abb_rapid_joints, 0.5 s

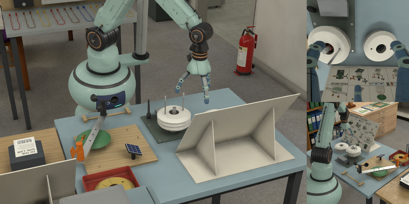R joints -33 23 97 -7 53 -22, 413 270 176, 1 -1 -100, 51 86 -1, 142, tips 0 -82 146, 71 41 147, -71 41 147. Torso joints 260. Base. Camera 1753 -447 979, -81 32 -49, 37 93 0
MoveAbsJ [-33.2,23.0,97.3,-7.1,52.7,-22.4], vmax, fine, tool0;
g_MoveTo 142.1;
Set_thumb [0.0,-81.7,146.3];
Set_index [70.8,40.7,146.8];
Set_middle [-71.0,40.8,146.5];
Set_torso [259.9];
Set_base [0.0,0.0,0.0];

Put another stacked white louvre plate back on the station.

MoveAbsJ [-39.0,39.4,84.7,-7.6,48.8,-16.4], vmax, fine, tool0;
Set_thumb [0.0,-82.6,146.3];
Set_index [70.8,40.6,146.8];
Set_middle [-71.0,40.7,146.6];
Set_base [-0.1,0.0,0.0];
